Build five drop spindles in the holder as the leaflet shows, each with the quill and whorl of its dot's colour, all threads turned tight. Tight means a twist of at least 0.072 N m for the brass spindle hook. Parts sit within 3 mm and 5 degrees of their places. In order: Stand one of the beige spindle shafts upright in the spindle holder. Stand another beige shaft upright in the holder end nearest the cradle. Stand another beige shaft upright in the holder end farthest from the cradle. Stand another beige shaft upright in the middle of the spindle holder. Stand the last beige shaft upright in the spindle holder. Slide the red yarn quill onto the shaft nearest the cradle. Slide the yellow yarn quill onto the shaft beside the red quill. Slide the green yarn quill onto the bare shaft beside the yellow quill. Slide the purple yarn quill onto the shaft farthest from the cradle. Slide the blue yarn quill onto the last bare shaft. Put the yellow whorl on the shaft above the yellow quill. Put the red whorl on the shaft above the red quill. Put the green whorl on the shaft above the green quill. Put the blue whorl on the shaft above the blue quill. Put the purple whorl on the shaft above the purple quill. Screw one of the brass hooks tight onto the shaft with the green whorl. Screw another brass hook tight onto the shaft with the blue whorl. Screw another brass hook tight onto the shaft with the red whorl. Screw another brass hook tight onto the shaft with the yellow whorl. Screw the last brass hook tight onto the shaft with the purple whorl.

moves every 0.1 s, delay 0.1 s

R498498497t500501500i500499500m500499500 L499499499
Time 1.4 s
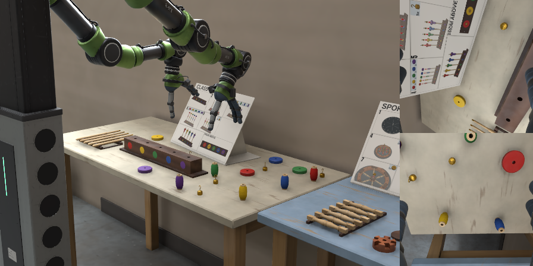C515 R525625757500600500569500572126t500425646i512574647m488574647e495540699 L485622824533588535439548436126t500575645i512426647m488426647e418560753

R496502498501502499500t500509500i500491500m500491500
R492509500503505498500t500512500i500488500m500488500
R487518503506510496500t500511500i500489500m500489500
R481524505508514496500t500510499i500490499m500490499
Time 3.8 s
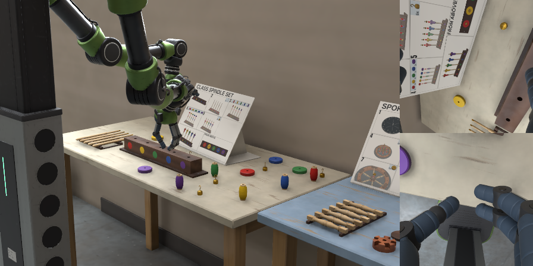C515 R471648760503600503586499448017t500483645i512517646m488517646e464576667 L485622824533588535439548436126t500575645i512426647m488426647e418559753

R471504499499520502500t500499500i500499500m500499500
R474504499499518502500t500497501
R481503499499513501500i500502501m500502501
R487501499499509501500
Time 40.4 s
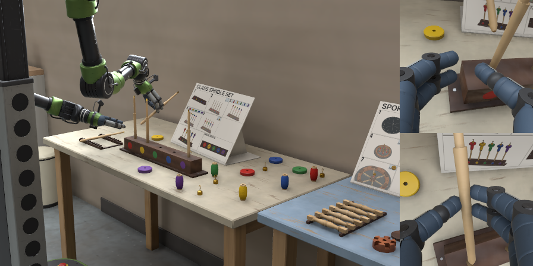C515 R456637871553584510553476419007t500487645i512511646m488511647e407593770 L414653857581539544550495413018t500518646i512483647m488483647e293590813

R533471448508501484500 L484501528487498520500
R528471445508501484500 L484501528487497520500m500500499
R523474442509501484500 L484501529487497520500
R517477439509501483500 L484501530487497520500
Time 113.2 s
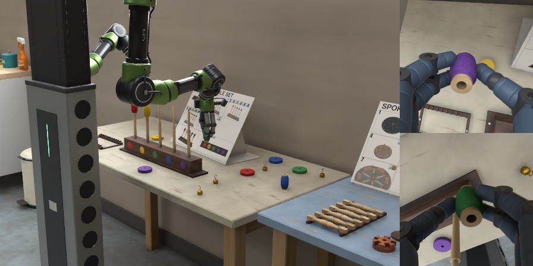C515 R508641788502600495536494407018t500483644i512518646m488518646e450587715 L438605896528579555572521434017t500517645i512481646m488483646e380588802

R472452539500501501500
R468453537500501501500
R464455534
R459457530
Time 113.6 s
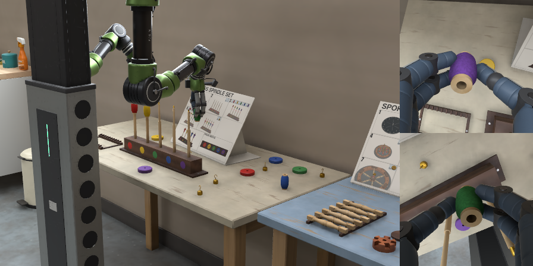C515 R498624801501600494535494406018t500483644i512518646m488518646e456587718 L438605896528579555572521434017t500517645i512481646m488483646e380588802

R453461526
R448465523500499500500
R443471521
R440477519500499500500
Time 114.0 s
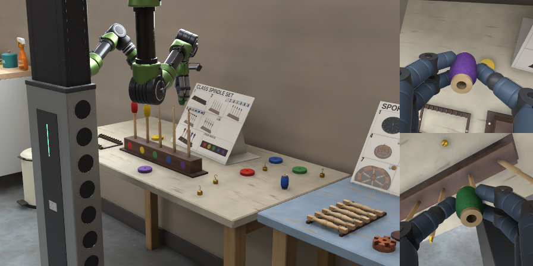C515 R482611811502600494535494406018t500483644i512518646m488518646e459588722 L438605896528579555572521434017t500517645i512481646m488483646e380588802

R442482516501499500500
R448487512501498500500
R461494509
R474500506500499500500
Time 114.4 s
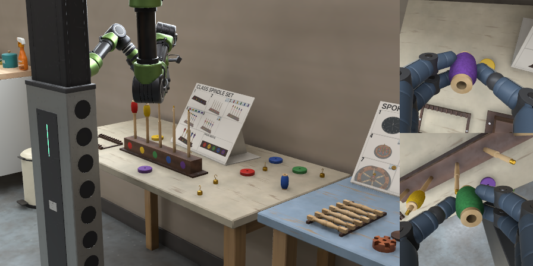C515 R462605816502600495537494407018t500483644i512518646m488518646e460588726 L438605896528579555572521434017t500517645i512481646m488483646e380588802

R486503502
hold
hold
hold
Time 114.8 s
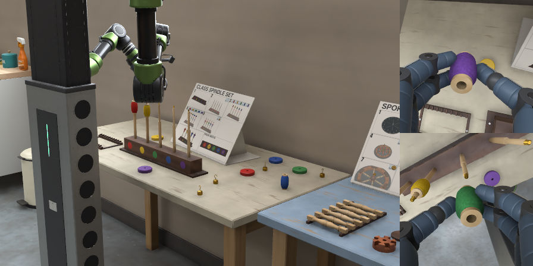C515 R457605818503600494537494407018t500483644i512518646m488518646e460588727 L438605896528579555572521434017t500517645i512481646m488483646e380588802

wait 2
R506506501500499500500
R512512502499499500500
R512516502499499500500
R507514501
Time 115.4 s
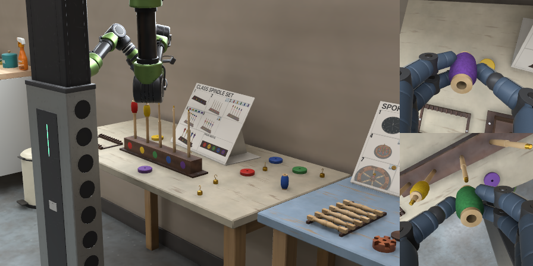C515 R459607818503600494538493408018t500483644i512518646m488518646e460588727 L438605896528579555572521434017t500517645i512481646m488483646e380588802

R502514499
R500515499
R500523499
R501530500
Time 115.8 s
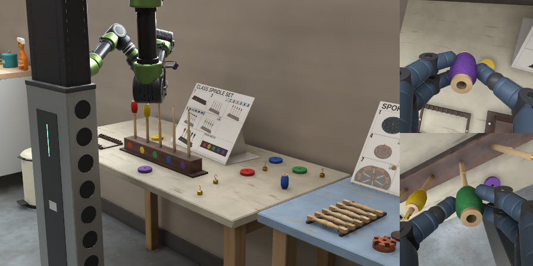C515 R461613819502600493538493408018t500483644i512518646m488518646e460588726 L438605896528579555572521434017t500517645i512481646m488483646e380588802

R502536501
R502536501
R502531500
R501523499
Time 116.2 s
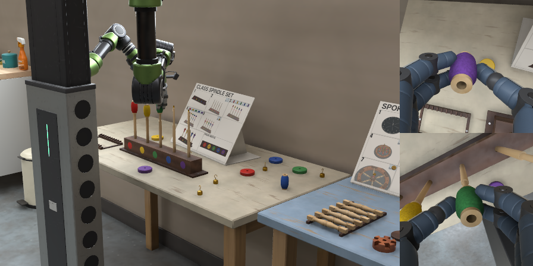C515 R461624819503600493538493408018t500483644i512518646m488518646e460588723 L438605896528579555572521434017t500517645i512481646m488483646e380588802

R500513499
hold
hold
hold
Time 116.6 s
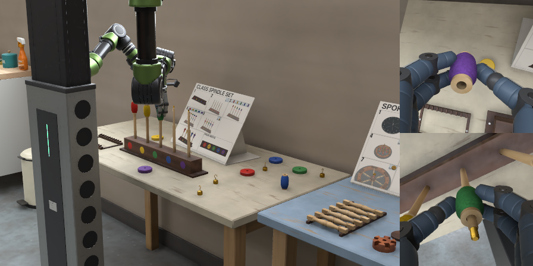C515 R461630819503600493538493408018t500483644i512518646m488518646e460588722 L438605896528579555572521434017t500517645i512481646m488483646e380588802

Rt500508497i500492497m500492497
R500499499t500503499i500497499m500497499
Rt500499500i500501500m500501500
Rt500498500i500502500m500502500
Rt500497500i500503500m500503500
Rt500496500i500504500m500504500
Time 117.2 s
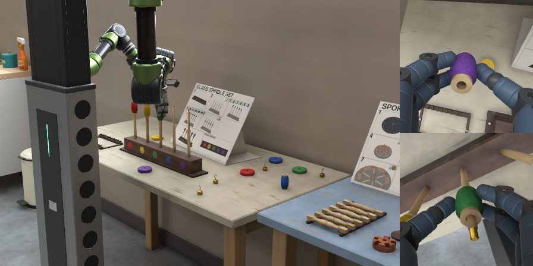C515 R461630819503600493538493408021t500481644i512519646m488519646e459588722 L438605896528579555572521434017t500517645i512481646m488483646e380588802

Rt500493500i500507500m500507500
Rt500494501
Rt500495501
Rm500502501
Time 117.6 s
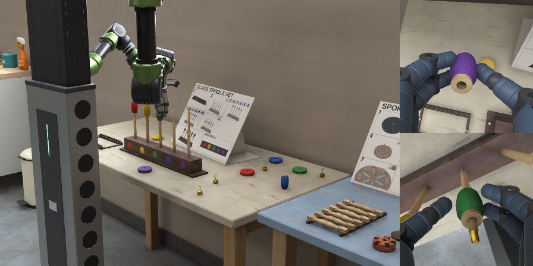C515 R461630819503600493538493408033t500475645i512525646m488525646e459588722 L438605896528579555572521434017t500517645i512481646m488483646e380588802

R500497499 L501499497
R500486499 L505499487498499501500
R500471499t500498500i500502501m500501500 L511498474496498501500
R500456499 L518498459493497502500
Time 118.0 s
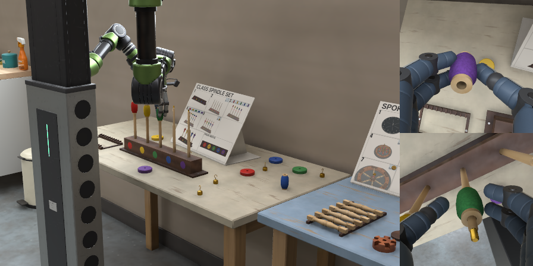C515 R461629819502600493538493408038t500472645i512527646m488527647e460588722 L438605895527579555572521434017t500517645i512481646m488483646e380588802

R503450497 L523497447492497502500
R518456490500501500500m500501500 L527497440490496503500
R536468481500503500500 L528497437490496503500
R551485473499505500500 L528497437490495503500
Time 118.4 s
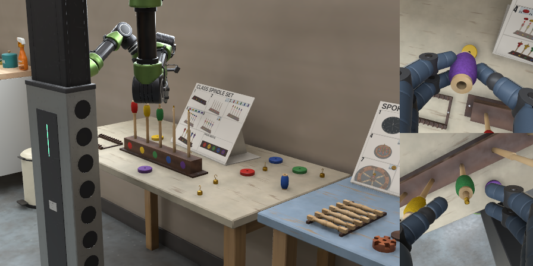C515 R463614819503600494538493408041t500471645i512528647m488528647e460588725 L445604879523585548574517435017t500517645i512481646m488483646e377588796

R558498469499506500500 L528497437490495503500
R560507466499506499500 L528498437490495503500
R560511466500506499500 L528498437490496503500
R559515465500506499500 L528498438490496503500
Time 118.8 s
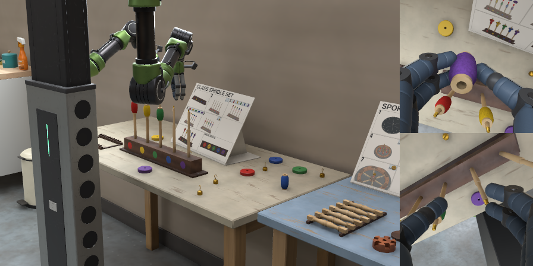C515 R482611809502600493532493405041t500471645i512528647m488528647e459588722 L456604858517591539578512438017t500517645i512481646m488483646e374588795

R558518465500507499500 L528497438490495503500
R557520464500507499500 L528497438490495503500
R556521464500507499500 L528498437490495503500
R554522463500506500500 L528498438490495504500
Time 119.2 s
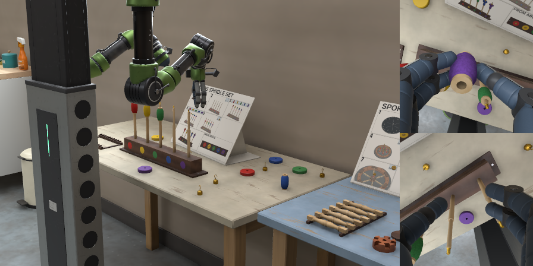C515 R503617797501600494524493403041t500471645i512528647m488528647e456588719 L466603836511595529581509442017t500517645i512481646m488483646e376588797

R553523462500506500500 L527499438490495504500
R553523461500507499500 L527498438490495504500
R553523461500507499500 L527499438490495504500
R553523462500507499500 L527499437490495504500
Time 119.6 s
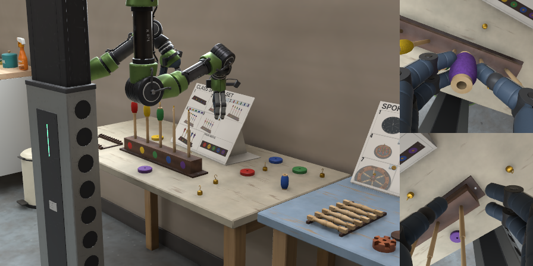C515 R522625785500600494517494402041t500471645i512528647m488528647e457588721 L476603814505598519584506446017t500517645i512481646m488483646e384588799

R552524461499507499500 L527500438491495504500
R552525461500507499500 L525502443492495504500
R551525461500507499500 L522503450493495504500
R551525461500507499500 L516506462494497503500
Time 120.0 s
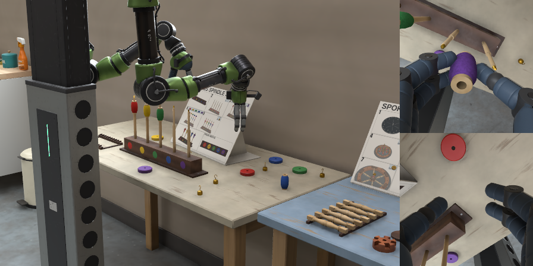C515 R541633771500600494508494400041t500471645i512528647m488528647e463588725 L486603793498600508587506451017t500517645i512481646m488483646e395586798

R551524461499507499500 L510508475496498502500
R550525461500508499500 L504507487
R549525462500508499500
R549527462500507499500 L499500499499500499500
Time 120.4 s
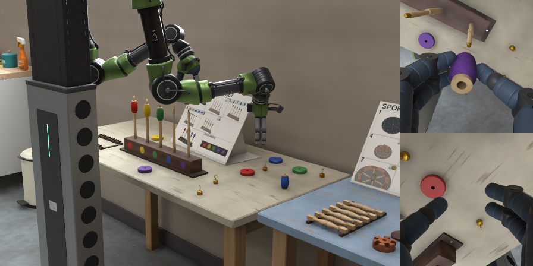C515 R560643758499600495499495400041t500471645i512528647m488528647e475586727 L491606782495600503588506453017t500517645i512481646m488483646e400585796

R548527462500507499500 L498499500
R544527465500506499500
R537526470500506499500
R526523479
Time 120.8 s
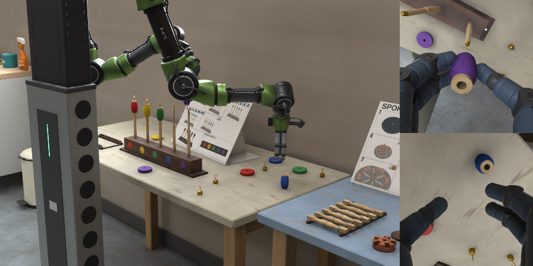C515 R577653745499600495491495401041t500471645i512528647m488528647e490583725 L491606782495600502588505453017t500517645i512481646m488483646e399585796

R515518487499502499500
R506511494
hold
hold
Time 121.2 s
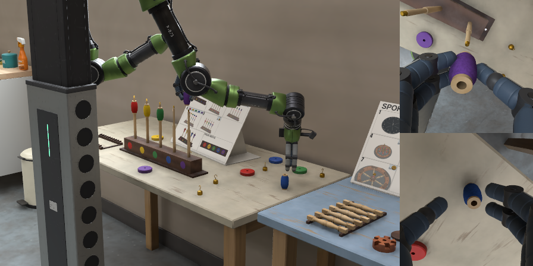C515 R584660739499600495487495401041t500471645i512528647m488528647e499579724 L491606782495600502588505453017t500517645i512481646m488483646e399585796

hold
L499500500
hold
hold
R498498501
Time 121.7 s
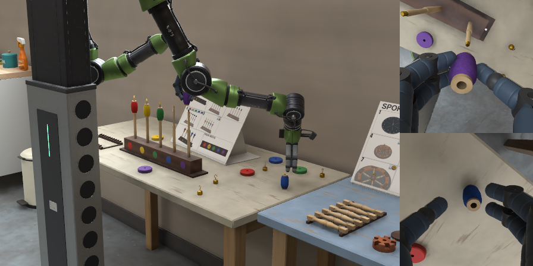C515 R585660739500600495487495401041t500471645i512528647m488528647e499579724 L491606782495600502588505453017t500517645i512481646m488483646e399585796

R497498501 L497499501
hold
hold
hold
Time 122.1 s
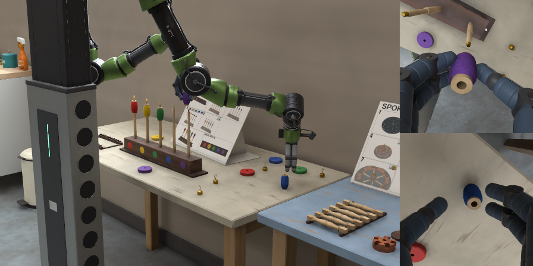C515 R584660739500600495487495401041t500471645i512528647m488528647e499579724 L490606782495600502588505453017t500517645i512481646m488483646e399585796

L499500500
hold
R495503499500501500500 L501502503
R488512497 L504507507499500500500
R484522496 L505511509
R485529497 L504513506
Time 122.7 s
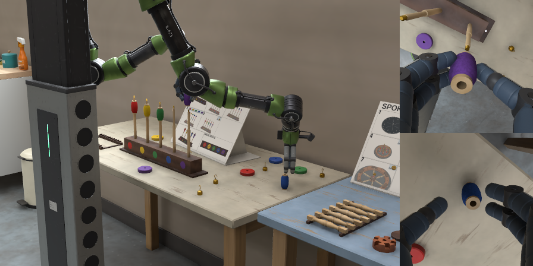C515 R582663739499600495487495401041t500471645i512528647m488528647e498580724 L492607783495600502588505453017t500517645i512481646m488483646e399585797

R490529498t500508500i500491500m500491500 L501513502
R495523499t500512500i500487500m500488500 L499514500
R497515499t500512500m500488500 L498519500
Rt500504499i500496499m500496499 L498527500
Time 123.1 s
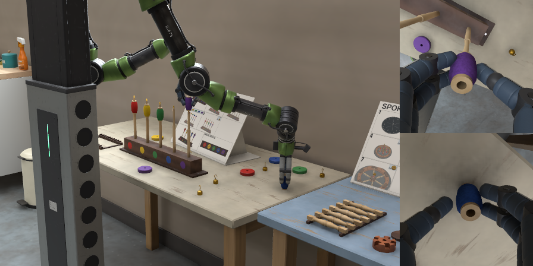C515 R579672738499600495486495401025t500479646i512520647m488520647e498579724 L493612784495600501588505453017t500517645i512481646m488483646e399586797

Rt500508497i500493498m500494498 L498533500
Rt500513495i500490496m500490496 L498537500
Rt500514495i500489496m500489496 L498534500
Ri500488496m500489496 L499527500
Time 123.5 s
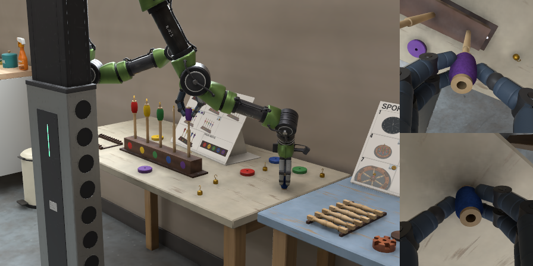C515 R579673738499600495486495401018t500482645i512517647m488517646e499579723 L492624784495600501588505453017t500517645i512481646m488483646e396586797

Rt500513495 L499517500
Rm500489496 L498508500
L498503500
hold
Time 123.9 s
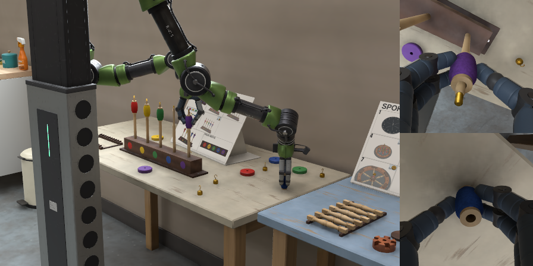C515 R579673738499600495486495401018t500482645i512517646m488517646e499579723 L492630784495600501588505453017t500517645i512481646m488483646e394586797

hold
R498486500 Lt500491498i500509497m500509497
R496472502 Lt500497499i500503499m500503499
R488458508500499500500 Lt500501500i500499500m500499500
R476452516500497500500 Lt500502499i500498500m500498500
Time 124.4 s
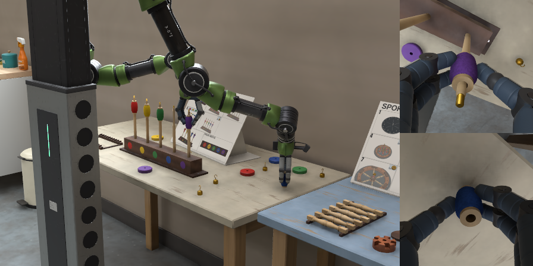C515 R579670738499600495486495401018t500482645i512517646m488517646e497580724 L493630784495600501588505453018t500517646i512481646m488483646e394586797

R465452524500495500500 Lt500503499i500496500m500496500
R457455528500494500500 L498497500t500504500i500496500m500496500
R453459531500493500500 L499486500t500509500i500492500m500492500
R452461532500493500500 L499472500t500506500i500496500m500496500
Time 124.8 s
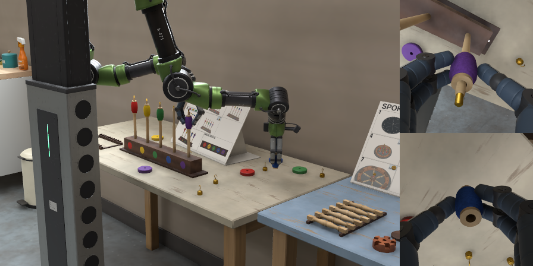C515 R569654745500600495491495401018t500482645i512517646m488517646e482585725 L492630784495600501588505453025t500521645i512478646m488479646e394586797

R452462533500493501500 L500457500t500512500i500489500m500489500
R451463533501493501500 L498451503t500517500i500483500m500483500
R450465533501492501500 L494456518500498500500t500516500m500484500
R449466534501492500500 L488467537500496500500i500490500m500489500
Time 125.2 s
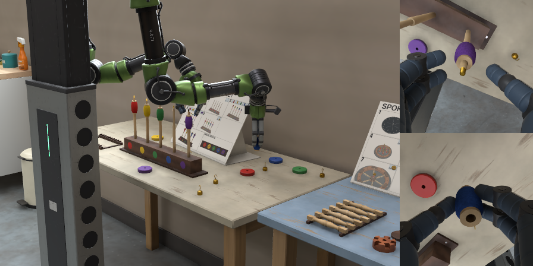C515 R553640756501600494500494400018t500482645i512517646m488517646e468587725 L492618785496600502588505453049t500533645i512467646m488468647e397586797

R449466534500492500500 L483485553500495500500
R449466534500493500500 L480498561500494500500
R449466534500493501500 L479510563500493500500
R450467533501493501500 L480516563501493500500
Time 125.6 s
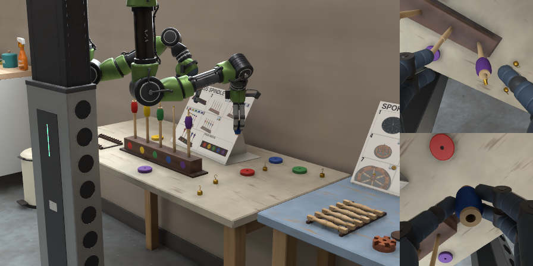C515 R536629768502600495509494401018t500482645i512517646m488517646e457588722 L488610800496600501591504458069t500544645i512458646m488458647e394586800

R450468533501493501500 L480521562501493500500
R449469533500492501500 L480524560501493500500
R448470533500492500500 L480527559501492500500
R446471532500492500500 L479529558501492500500
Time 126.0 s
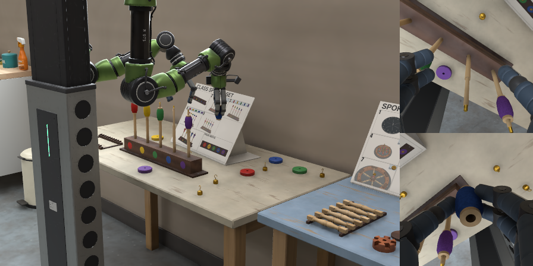C515 R518617779502600495518495402018t500482645i512517646m488517646e452587718 L481617822496600500594504466069t500544645i512457646m488458647e389587802

R444474531501493501500 L479530557501492499500
R443477530501493501500 L479531557501492499500
R441481528500493501500 L479530557501492499500
R440484526500492501500 L479531557501492500500
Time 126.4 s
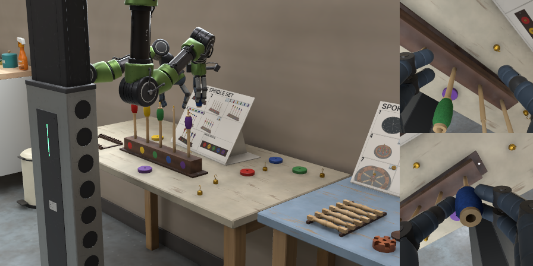C515 R499608790502600495526494404018t500482645i512517646m488517646e453587715 L474627842496600500597504475069t500544645i512457646m488458647e386587803

R443489523500493501500 L479530556501492500500
R448494520501494501500 L479531556501493500500
R460500514500496501500 L479531556501493499500
R472505509500497501500 L478531556501493499500
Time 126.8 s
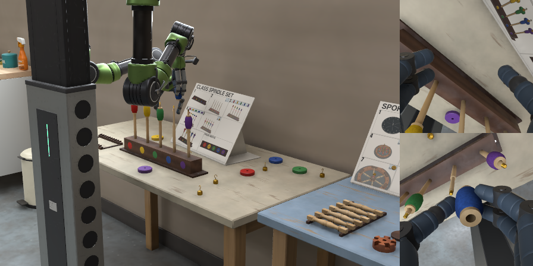C515 R479604799503600495535494406018t500482645i512517646m488517646e456587714 L466639862496600500599504484069t500544645i512457646m488458647e387587806

R486505504 L478531555500492499500
R494503501 L478531556501492500500
L479532555501492500500
L479532554501493500500
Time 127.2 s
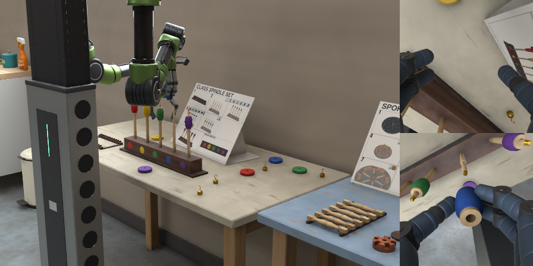C515 R472605801502600494537494407018t500482645i512517646m488517646e457587713 L459650882498600499600502494069t500544645i512457646m488458647e391586815

L481531548501493499500
L483529540501494499500
L488525527
L493520516501498500500
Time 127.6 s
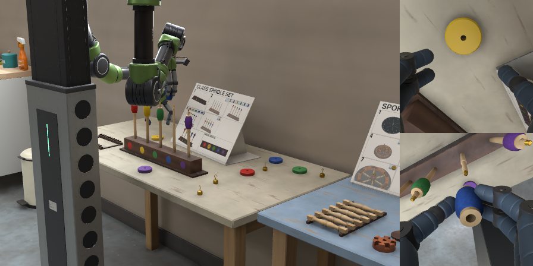C515 R472605801502600495537494407018t500482645i512517646m488517646e457587713 L452661899498600499600502502069t500544645i512457646m488458647e394582826

L497512507
hold
hold
L500499499500500500500
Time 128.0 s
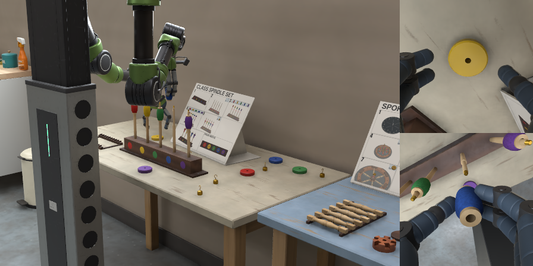C515 R472605801502600495537494407018t500482645i512517646m488517646e457587713 L450667904498600500600502504069t500544645i512457646m488458647e396580831

hold
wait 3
R500500498 L500498498
hold
hold
